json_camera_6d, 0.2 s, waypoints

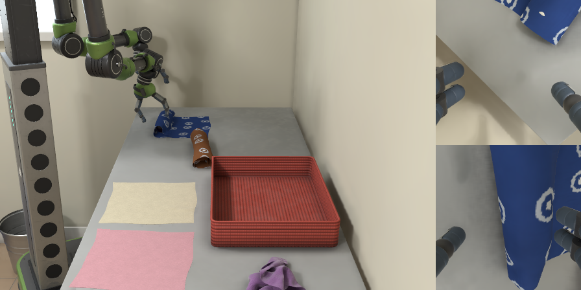R -264 -124 2274, 32 88 34, 95 -29 -13, 84, tips 0 -50 146, 12 52 147, -12 51 148. L -272 -263 2447, 52 79 31, -76 60 -26, 82, tips 0 50 146, 12 -49 147, -12 -49 147. Base. Camera 1587, 0 -93 -37
{"right": {"position": [-0.264, -0.124, 2.274], "rotation": [0.020, -0.369, 0.929, 0.949, -0.286, -0.134], "gripper": 0.084, "thumb": [0.000, -0.050, 0.146], "index": [0.012, 0.052, 0.147], "middle": [-0.012, 0.051, 0.148]}, "left": {"position": [-0.272, -0.263, 2.447], "rotation": [0.393, 0.103, -0.914, -0.756, 0.603, -0.257], "gripper": 0.082, "thumb": [0.000, 0.050, 0.146], "index": [0.012, -0.049, 0.147], "middle": [-0.012, -0.049, 0.147]}, "base": [0.000, 0.000, 0.000]}

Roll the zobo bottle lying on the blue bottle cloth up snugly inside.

{"right": {"position": [-0.263, -0.129, 2.272], "rotation": [0.010, -0.368, 0.930, 0.937, -0.320, -0.137], "gripper": 0.082, "thumb": [0.000, -0.049, 0.146], "index": [0.012, 0.048, 0.146], "middle": [-0.012, 0.050, 0.146]}, "left": {"position": [-0.272, -0.263, 2.447], "rotation": [0.392, 0.103, -0.914, -0.756, 0.603, -0.256], "gripper": 0.082, "thumb": [0.000, 0.050, 0.146], "index": [0.012, -0.049, 0.147], "middle": [-0.012, -0.049, 0.147]}, "base": [0.000, 0.000, 0.000]}
